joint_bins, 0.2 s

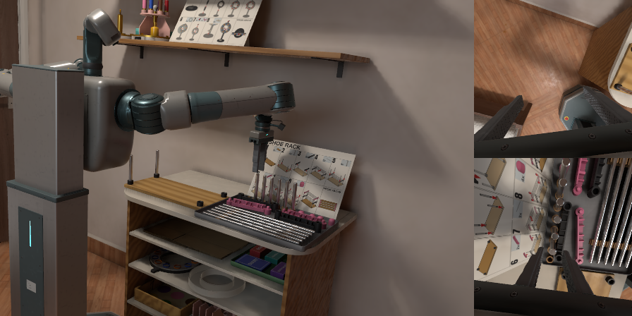R joints 106 47 -116 90 -78 76 -47, 653 -346 162, -1 0 -100, -100 6 1, 40. L joints 92 84 -74 123 -80 105 -118, 419 481 261, 0 0 -100, 39 -92 0, 128. Torso joints 665. Base. Camera -956 -1132 602, 85 47 -22, 50 -86 8

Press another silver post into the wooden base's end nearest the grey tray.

128 128 128 128 128 128 128 79 128 128 128 128 128 128 128 255 128 128 128 128
